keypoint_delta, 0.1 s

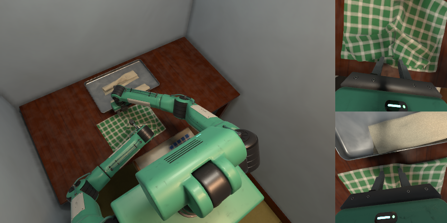R -178 1167 639, 0 100 0, 83 0 56, 40. L -62 1149 460, -18 94 28, 83 -1 56, 41. Base. Camera 1996, 8 87 49, 100 -9 0

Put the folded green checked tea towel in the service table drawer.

R500502499 L503509495501502498501502498 B500500500
